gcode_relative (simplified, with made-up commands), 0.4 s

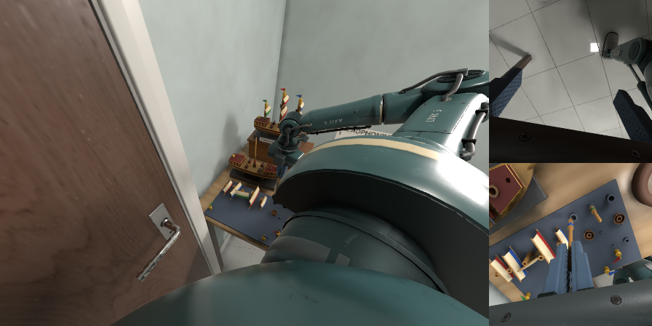R 266 -480 182, 1 0 -100, -100 1 -1, 5. L 76 426 76, -1 1 -100, -1 -100 -1, 110. Base. Head -49 41. Camera 84 -63 622, 49 -57 -66, -75 -66 0

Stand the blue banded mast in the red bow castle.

T1 G91 G1 X58.4 Y-49.1 Z48.2 A0.2 B0.2 C1.2 S0.0
